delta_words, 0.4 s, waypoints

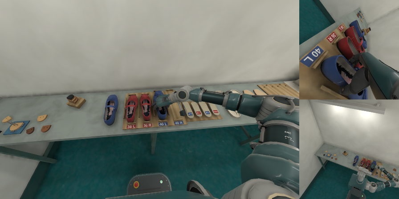R 73 570 403, -5 95 31, -100 -3 -6, 65, tips 14 0 125, 24 79 125, 6 82 125, -10 43 56, -22 42 50. Base. Head -5 50. Camera 615, 0 77 64, 100 0 0

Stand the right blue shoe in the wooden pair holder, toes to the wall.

R left 6 up 83 near 16 ccw 1 open 21t501495500i500516500m500514500r500498505l500498504 B500500500 E500500
